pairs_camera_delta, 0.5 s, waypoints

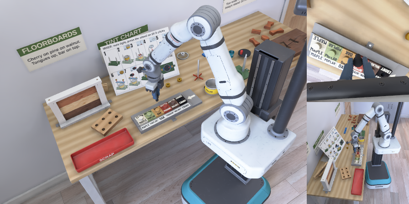R 16 -36 1402, 9 67 74, 48 -68 56, 22. Base. Camera 1119, -10 -67 -73

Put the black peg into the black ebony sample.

position x=+115 y=-20 z=+12 rotation rx=+0.3 ry=+1.9 rz=+1.0 grip=-21 | base forward=+0 left=+0 turn_left=+0.0
